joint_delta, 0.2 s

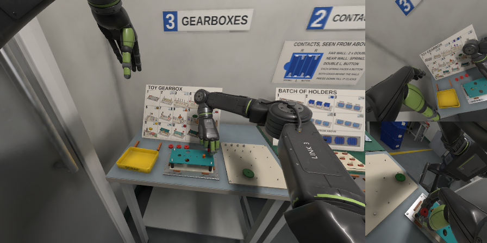R joints 106 45 -110 68 128 -116 -135, 443 -331 62, -2 -1 -100, -94 33 2, 17, tips 14 30 124, 24 61 125, 7 63 125, -10 43 56, -22 42 51. L joints 128 -8 -71 38 86 -95 30, 516 -80 388, -1 0 -100, -94 33 1, 96, tips 15 12 123, 21 -106 124, 4 -106 125, -13 -107 122, -28 -104 102. Torso joints 258. Base. Camera 104 -41 445, 79 -37 -50, -42 -91 0

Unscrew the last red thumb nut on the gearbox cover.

R503519497501531534573501t501499500i499501500m499501500r500499500l500500500 L500501500501500500500500 B500500500
